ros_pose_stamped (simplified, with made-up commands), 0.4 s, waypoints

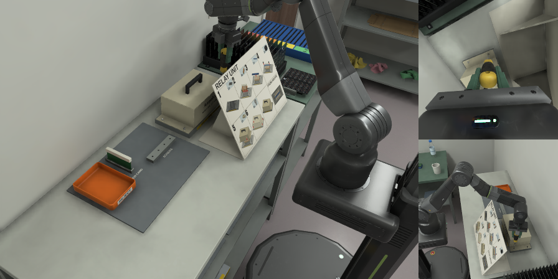R 628 -262 195, -1 0 -100, -95 31 1, 31. Base. Camera 74 901 934, 34 -66 -68, -87 -50 5
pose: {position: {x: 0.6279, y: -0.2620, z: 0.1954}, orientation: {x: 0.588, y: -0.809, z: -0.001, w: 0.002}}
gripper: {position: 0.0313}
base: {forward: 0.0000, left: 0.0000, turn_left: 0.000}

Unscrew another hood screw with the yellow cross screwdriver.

pose: {position: {x: 0.6296, y: -0.2612, z: 0.1935}, orientation: {x: 0.873, y: -0.487, z: -0.003, w: 0.002}}
gripper: {position: 0.0220}
